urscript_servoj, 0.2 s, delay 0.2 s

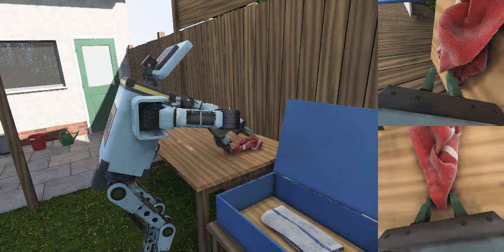R joints 110 24 -110 103 48 -63 83, 546 -63 223, 49 10 -87, 20 -98 0, 42. L joints 110 -1 -142 31 40 29 -25, 762 -9 277, 51 -73 -46, -5 51 -86, 26. Torso joints 421. Base. Camera -134 -1177 776, 34 90 -28, 93 -37 -6
servoj([1.9123, 0.4224, -1.9180, 1.7962, 0.8300, -1.0921, 1.4482]) # right
rq_move(157) # right
servoj([1.9144, -0.0178, -2.4734, 0.5328, 0.6970, 0.5020, -0.4382]) # left
rq_move(194) # left
set_torso([0.421])
set_base([0.000, 0.000, 0.0000])

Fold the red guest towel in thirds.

rq_move(180) # right
servoj([1.9113, -0.0190, -2.4734, 0.5285, 0.6964, 0.5034, -0.4381]) # left
rq_move(205) # left
